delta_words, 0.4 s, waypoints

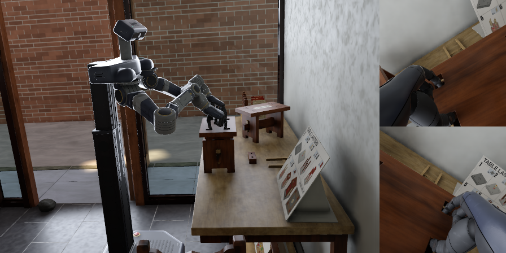R 107 530 1775, 1 99 14, 100 0 -8, 32, tips 15 16 124, 15 83 125, 6 45 63, -10 42 56, -22 41 51. L 124 530 1965, -1 99 -14, -100 0 8, 33, tips 15 -17 124, 16 -83 125, 7 -45 62, -10 -43 56, -22 -42 51. Base. Camera 1565, -2 28 96, 100 6 0

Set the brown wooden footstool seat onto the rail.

R left 1 down 12 near 1 tipaway 0 close 15t504544484i506450482m500500500r500500500l500500500 L left 3 down 13 tipaway 0 close 15t504456484i505549483m500500500r500501500l500500500 B500500500
